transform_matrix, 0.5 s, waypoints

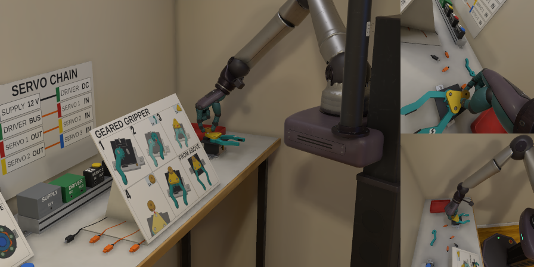R 586 34 88, 0 -1 -100, 46 89 0, 9, tips 14 30 124, 15 63 125, 6 45 62, -10 43 56, -22 42 51. Base. Camera -795 1275 650, 72 -63 -30, -66 -75 -1
matrix: -0.886 0.463 0.001 0.586 0.463 0.886 -0.006 0.034 -0.003 -0.005 -1.000 0.088; gripper: 0.009; thumb: 0.014 0.030 0.124; index: 0.015 0.063 0.125; middle: 0.006 0.045 0.062; ring: -0.010 0.043 0.056; little: -0.022 0.042 0.051
base: 0.000 0.000 0.000

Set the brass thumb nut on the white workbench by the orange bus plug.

matrix: -0.903 -0.430 -0.005 0.587 -0.430 0.903 0.004 0.033 0.003 0.006 -1.000 0.088; gripper: 0.000; thumb: 0.018 0.047 0.119; index: 0.017 0.047 0.120; ring: -0.011 0.044 0.055
